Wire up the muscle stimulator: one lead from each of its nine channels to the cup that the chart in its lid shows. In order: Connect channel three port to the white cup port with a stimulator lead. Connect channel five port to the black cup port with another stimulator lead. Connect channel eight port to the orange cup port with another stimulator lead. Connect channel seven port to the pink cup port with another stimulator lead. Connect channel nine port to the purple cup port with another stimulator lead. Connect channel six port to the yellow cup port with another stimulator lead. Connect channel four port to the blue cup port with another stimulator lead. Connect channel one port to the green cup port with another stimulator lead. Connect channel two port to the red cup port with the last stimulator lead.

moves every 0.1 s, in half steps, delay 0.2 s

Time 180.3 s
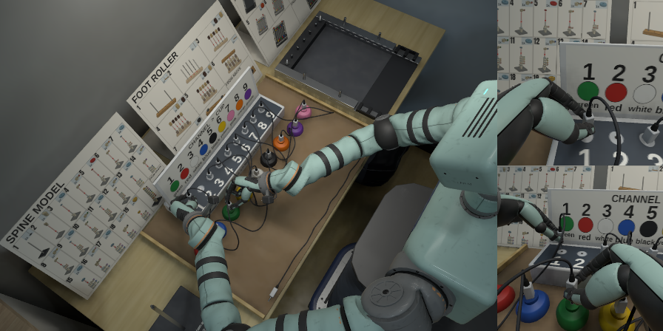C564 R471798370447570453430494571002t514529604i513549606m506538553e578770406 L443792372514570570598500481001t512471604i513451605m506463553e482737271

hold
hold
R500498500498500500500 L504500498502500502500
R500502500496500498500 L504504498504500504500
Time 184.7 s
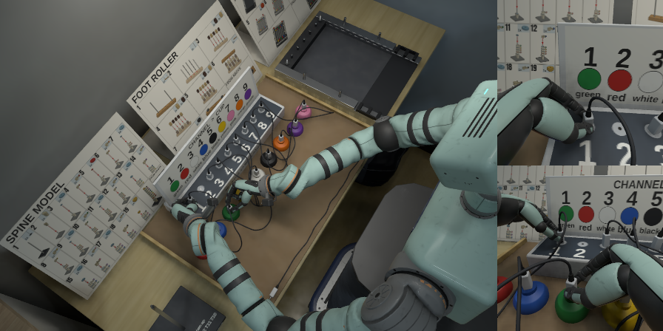C564 R471804369447570452430495571001t514529604i514549606m506538552e578771405 L443798372515571569598497481000t511469604i514451605m506462552e505771279

R502496502t500502499i500497499 Lt501495498i500506498e530514542
Rt500499500i500501500 Lt500501500i501500500
R502496500t500499500i500502500 L502496500t500501500i501499500
R502494498t500498500i500502500 Lt500502500i501498500
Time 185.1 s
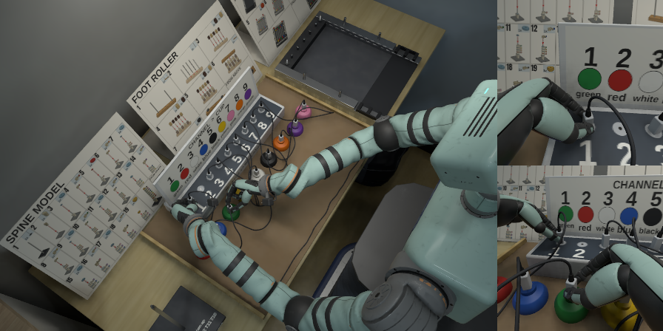C564 R471803370447570452430495571003t514528604i514549606m506538552e578771405 L443798372515571569598497482001t511470604i513450605m506462552e516778291

Rt500498500i500502500 L504494502500500500500t500502500i500498500
R504492502t500494500i500506500m500500502 L502492500t500507500i499494500m500501502
R512488509t499495500i499505500m500499504 L500488492t501506500m500501505
R519478513502500500500m500498506 L499482484498500502500
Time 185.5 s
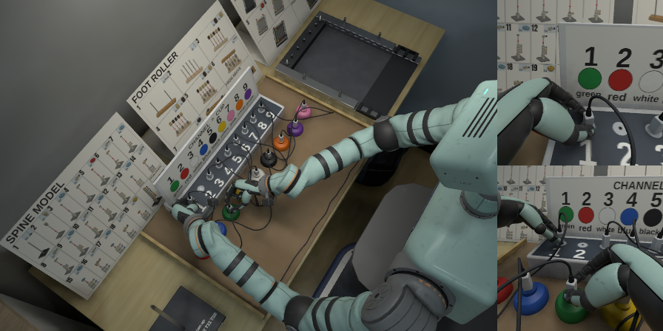C564 R471803369447570452430495571006t514526604i514552606m506538552e578771406 L443798372515571569598497482005t511473604i514448606m506462552e516778291

R527456517508500494500t499499500m500499506 L499470476492502504500t501502500m500500505
R533434518515500487500m500500505e500484532 L500458468484504507500m499500505
R536416510519498481500m500501504e486474529 L506442468475506511500
R540410508525496479500m500500502e479474519 L516432471469508512500t501500500m500501503
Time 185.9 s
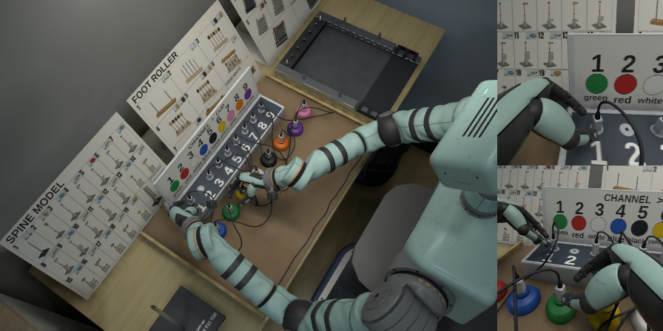C564 R476796373449573455430494571012t513522604i513557606m506536559e581771409 L442793367514574566598498481012t512478604i513443606m506463558e515778289

R559432519527496477500m500500502e495486518 L530440466467510514500m500500502
R580460532527498475500e517498523 L544458458467510514500e491496474
R592486541527498475500e531506526 L558480455467508512500m500500501e508506470
R594504545525496475500e541510524 L565500453467508512500e527518479
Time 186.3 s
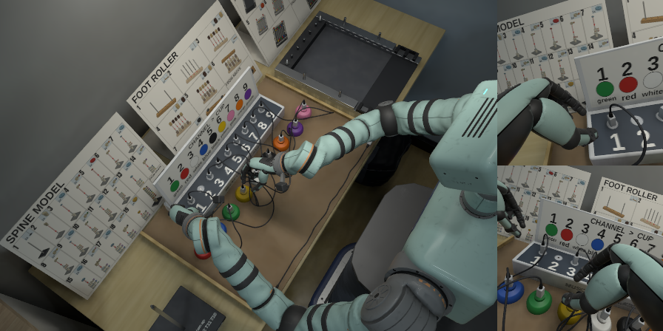C564 R487781377462587469427493568012t513522605i513557606m506536562e580767415 L446782359509588546597503475012t513478604i513443606m505463561e512776285

R594510545525496475500e545512522 L567510451467510512500e535522480
R594512545527498475500e547512518 L567512451467510512500
R594514547527498473500e549514515 L565514451467508512500
R594514545527498473500e551514513 L565516453465508512500
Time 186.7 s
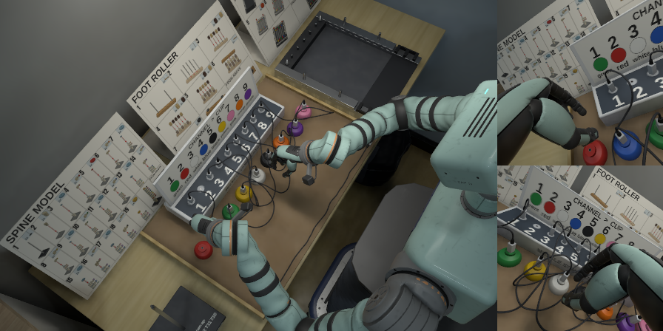C564 R508782388479597487424492565012t513522605i513557606m506536562e589769420 L460782347501597523594507468012t513478604i513443606m505463562e517780279

R594516545527498475500 L565518453465510512500
R594518547527498475500 L565520453467510512500
R594522545527498473500 L565522453467508512500
R594524545527498473500e565504511 L565524451467508512500
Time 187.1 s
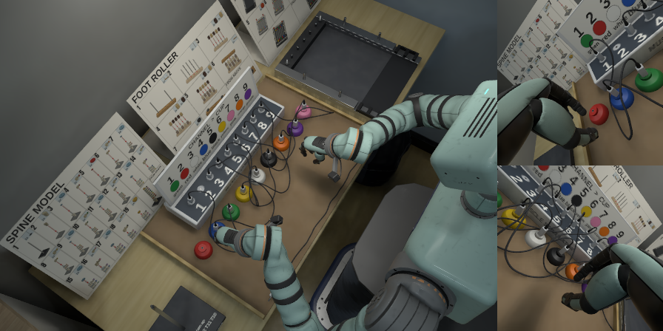C564 R529786398497600507422493562012t513522605i513557606m506536562e602772424 L473786336491600499591508460012t513478604i513443606m505464562e525783271

R592526545527498475500e569494518 L565526451467508512500e534502456
R592528543527498475500e571490518 L563528453467508512500e532498456
R592528545529498476500e573482520 L563530453465508512500e532496456
R592530545527498475500e571476522 L562532455465508512500e530492458
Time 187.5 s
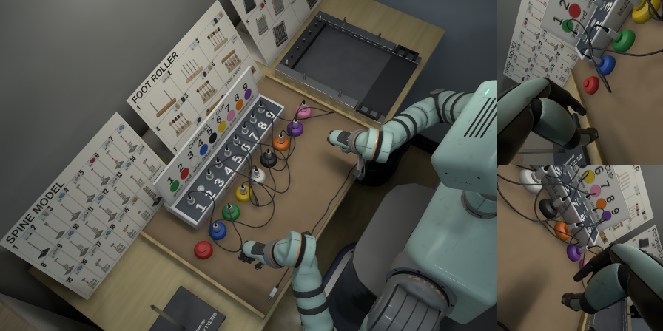C564 R550792409514595527419495559012t513522605i513557606m506536562e617773427 L487792325480595476588507453012t513478604i513443606m505464562e534784262

R588532543527498475500e563470521 L556534459467508512500
R576534536525498475500e549474517 L546534466469508512500
R545530520521500479500 L525530481473506511500
R516526505517500485500 L508522496480504507500
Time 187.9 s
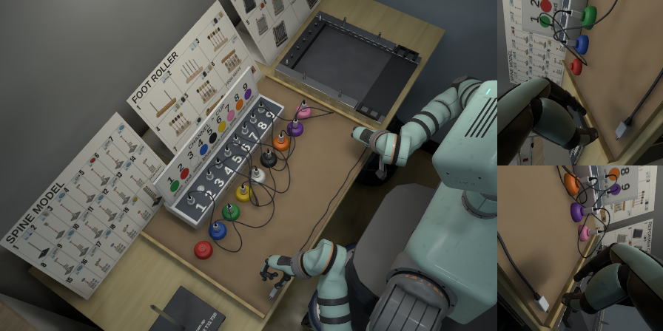C564 R570798419529584546417497556012t513522605i513557606m506536562e633767433 L499799315468583455584503446012t513478604i513443606m505464562e540783252

R502514498 L502510500
R500502498502500498500
hold
hold
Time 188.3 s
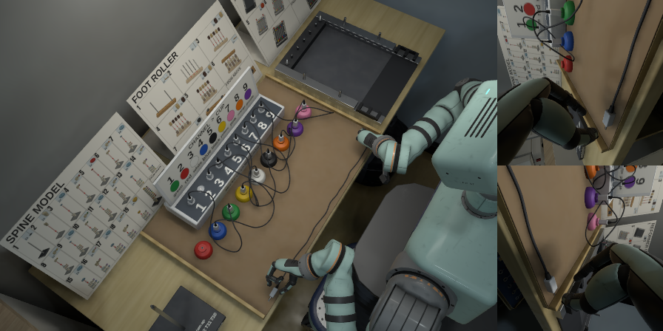C564 R574803421536576554417499556012t513522605i513557606m506536562e635767431 L501803313463576446583500444012t513478604i513443606m505464562e541783251

hold
hold
R498498498 L500500498
hold
L500498498
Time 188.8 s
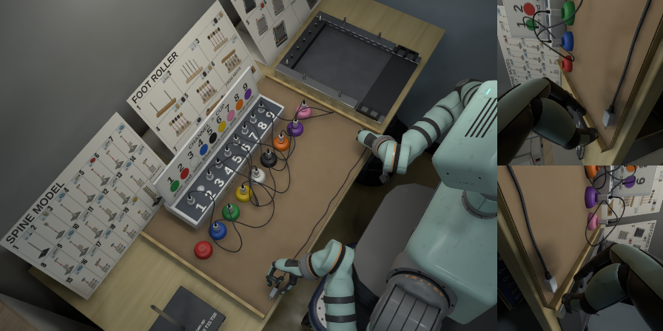C564 R574803421536576554417499556012t513522605i513557606m506536562e636768431 L501803313463576446583500444012t513478604i513443606m505464562e541783251

L500498498
hold
hold
R502504500502498498500 L498504498498500502500
R502516504506498496500 L496516498494500504500
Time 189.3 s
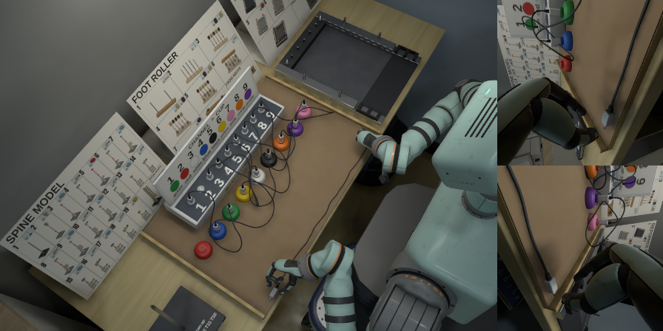C564 R574803421536576554417499556012t513522605i513557606m506536562e635768431 L501803313463576446583500444012t513478604i513443606m505464562e540782251

R502524506508498494500 L494524498492498506500
R502530504508496494500 L494530500492498506500
R502526502 L498526500494500504500
R502516500502500498500 L500516498
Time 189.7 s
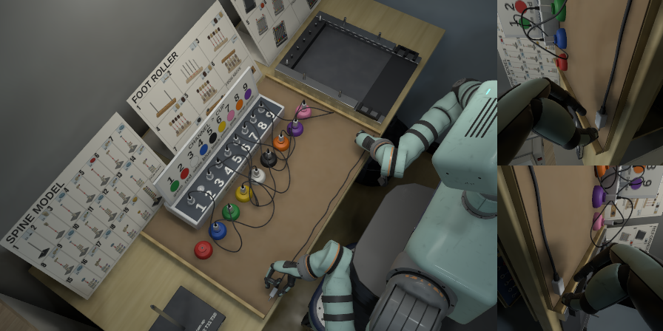C564 R574808422538572559416500555012t513522605i513557606m506536562e634768432 L500808313461572442583500444012t513478604i513443606m505464562e540782251

R502508498500500498500 L500506498
hold
hold
Rt500501500i500498499 L502498498i500502499
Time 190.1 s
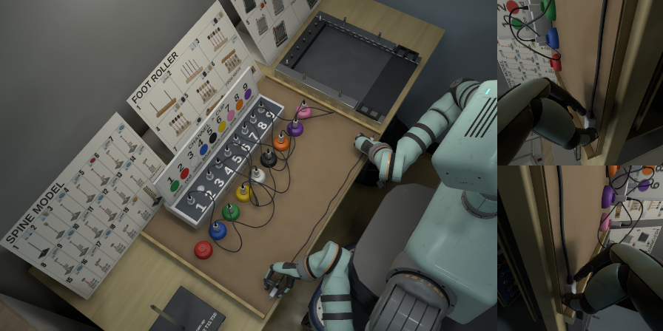C564 R574812423539570560416500554012t513522605i513557606m506536562e633768432 L499811313460570441583500444012t513478604i513443606m505464562e539782251

Rt500505500i501493500 Lt500496501i500506500
R502498498 L502498498t500496500
R504498496t499505500 L504498498t500496500
Rt499505500i500493500 Lt500495500i500506500
R502498498t500505500i501493499 L502498498i501506500
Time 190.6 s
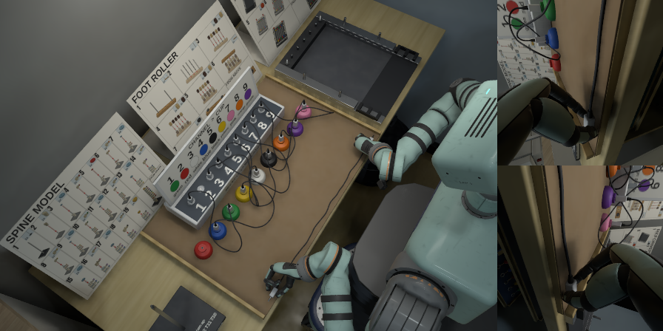C564 R575812423538570560416500554005t513526605i513551606m506536562e633767432 L499812313461570441583500444007t513475605i513447606m505463562e539782251

R502500498t500502500i500495499 L502500498t500496500i501507500
R502498498t501507498i501491497m500500499 L502498498t500497499i501505498
R502494498498500502500t502513495i503485494m500500497 L502496498502500500500t501491497i502510496m500500498
R500484498494500506500t502517494i503481492 L502490498508498498500t502485495i503516493m500500497
